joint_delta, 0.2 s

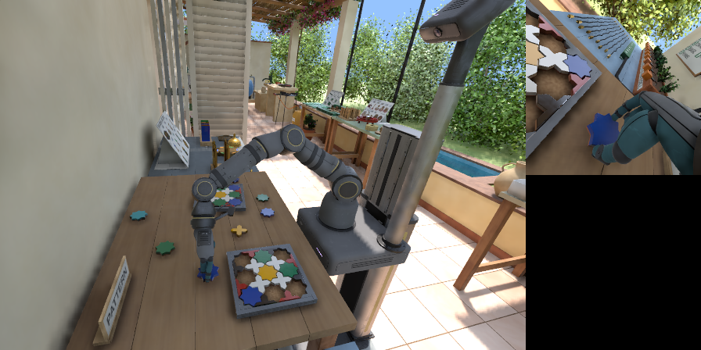R joints 18 50 40 76 8 52 -81, 547 170 42, 1 0 -100, 11 99 0, 28, tips 12 11 104, 13 66 105, 5 36 56. Torso joints 526. Base. Camera 555 651 561, -25 -87 -43, -97 25 7

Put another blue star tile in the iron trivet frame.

R611362545723571393514485t501508499i501491499m500500498 B500500500
